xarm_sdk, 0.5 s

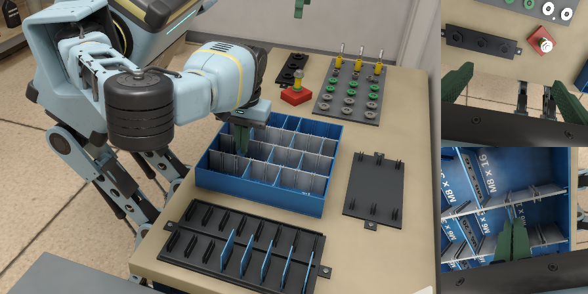R 388 -172 58, 0 -1 -100, -100 1 0, 1. L 420 260 246, -1 0 -100, 0 -100 0, 110. Base. Camera 605 -908 631, -27 75 -60, 94 34 0
right.set_servo_cartesian([388.4, -172.4, 57.9, -180.0, -0.5, -90.5])
right.set_gripper_position(6)
left.set_servo_cartesian([419.6, 260.2, 245.6, -179.9, 0.3, 0.1])
left.set_gripper_position(850)
base.move(0.0, 0.0, 0.0)

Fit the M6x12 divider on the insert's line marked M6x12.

right.set_servo_cartesian([388.0, -172.4, 49.1, -179.9, -0.4, -90.5])
right.set_gripper_position(0)
left.set_servo_cartesian([419.5, 260.4, 245.1, -179.8, 0.4, 0.1])
base.move(0.1, 0.1, 0.0)
